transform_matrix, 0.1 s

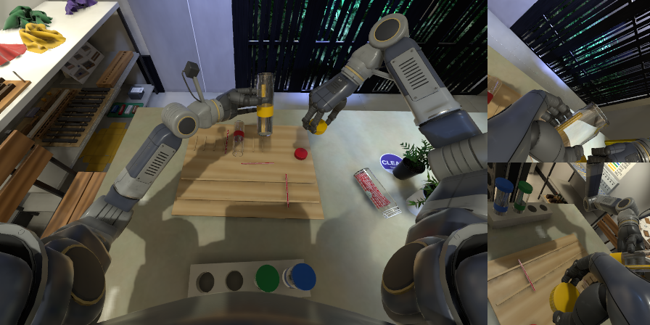R 497 -222 261, 0 0 -100, -42 91 0, 43, tips 15 13 124, 24 69 125, 6 73 125, -10 43 56, -22 41 51. L 544 -56 322, 6 -100 0, -91 -5 40, 41, tips 15 -18 124, 21 -74 125, 4 -74 125, -13 -74 122, -27 -69 109. Base. Head 0 57. Camera 109 -2 668, 54 0 -84, 0 -100 0
right matrix: -0.906 -0.424 -0.005 0.497 -0.424 0.906 0.002 -0.222 0.003 0.004 -1.000 0.261; gripper: 0.043; thumb: 0.015 0.013 0.124; index: 0.024 0.069 0.125; middle: 0.006 0.073 0.125; ring: -0.010 0.043 0.056; little: -0.022 0.041 0.051
left matrix: 0.400 -0.915 0.056 0.544 0.019 -0.053 -0.998 -0.056 0.916 0.400 -0.004 0.322; gripper: 0.041; thumb: 0.015 -0.018 0.124; index: 0.021 -0.074 0.125; middle: 0.004 -0.074 0.125; ring: -0.013 -0.074 0.122; little: -0.027 -0.069 0.109
base: 0.000 0.000 0.000
head: -0.001 0.999

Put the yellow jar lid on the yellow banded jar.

right matrix: -0.906 -0.423 -0.002 0.494 -0.423 0.906 0.001 -0.222 0.002 0.002 -1.000 0.262; gripper: 0.028; thumb: 0.017 0.043 0.118; index: 0.022 0.055 0.122; middle: 0.006 0.060 0.121; ring: -0.010 0.042 0.056; little: -0.021 0.041 0.051
left matrix: 0.394 -0.917 0.057 0.542 0.019 -0.054 -0.998 -0.055 0.919 0.395 -0.004 0.324; gripper: 0.026; thumb: 0.016 -0.056 0.111; index: 0.021 -0.053 0.120; middle: 0.005 -0.062 0.122; ring: -0.013 -0.069 0.121
base: -0.039 0.010 -0.004
head: -0.001 0.997
